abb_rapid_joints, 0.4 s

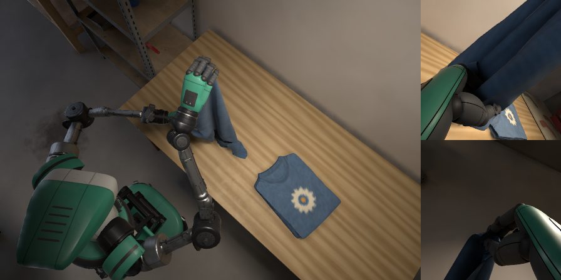R joints 122 29 -61 85 -151 44 -124, 632 -37 1472, 90 33 -27, 26 9 96, 0, tips 17 49 120, 21 62 127, 4 57 126, -12 49 122, -28 52 109. L joints 79 46 -66 108 62 -16 102, 579 -38 1082, 0 -100 -9, -100 0 1, 0, tips 16 -39 125, 22 -51 126, 3 -48 125, -12 -47 122, -28 -49 109. Torso joints 190. Base. Camera 336 -334 2077, 23 21 -95, 67 -74 0
T_ROB_R: MoveAbsJ [121.8,29.4,-61.1,84.6,-151.3,43.8,-124.5], vmax, fine, tool0;
T_ROB_R: g_MoveTo 0.0;
T_ROB_R: Set_thumb [16.7,49.0,120.3];
T_ROB_R: Set_index [20.7,61.8,127.1];
T_ROB_R: Set_middle [3.8,57.1,125.9];
T_ROB_R: Set_ring [-12.1,49.2,121.9];
T_ROB_R: Set_little [-27.6,51.8,109.5];
T_ROB_L: MoveAbsJ [78.6,46.1,-66.3,107.7,62.3,-16.2,102.2], vmax, fine, tool0;
T_ROB_L: g_MoveTo 0.0;
T_ROB_L: Set_thumb [16.3,-38.5,124.7];
T_ROB_L: Set_index [21.8,-51.3,126.0];
T_ROB_L: Set_middle [3.2,-47.6,124.9];
T_ROB_L: Set_ring [-12.5,-47.3,121.8];
T_ROB_L: Set_little [-28.0,-48.9,108.7];
Set_torso [189.9];
Set_base [0.0,0.0,0.0];

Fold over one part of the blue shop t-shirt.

T_ROB_R: MoveAbsJ [121.8,29.6,-61.0,84.9,-151.1,43.8,-124.6], vmax, fine, tool0;
T_ROB_R: Set_thumb [21.5,80.2,99.4];
T_ROB_R: Set_index [19.6,30.1,112.4];
T_ROB_R: Set_middle [4.9,42.8,118.4];
T_ROB_R: Set_ring [-12.1,49.1,122.0];
T_ROB_R: Set_little [-27.4,52.5,109.5];
T_ROB_L: MoveAbsJ [78.1,48.1,-65.1,109.6,60.5,-17.2,102.6], vmax, fine, tool0;
T_ROB_L: Set_thumb [22.3,-85.6,95.7];
T_ROB_L: Set_index [17.8,-23.0,110.8];
T_ROB_L: Set_middle [5.5,-35.9,118.1];
T_ROB_L: Set_ring [-12.5,-47.2,121.8];
T_ROB_L: Set_little [-28.0,-49.0,108.7];
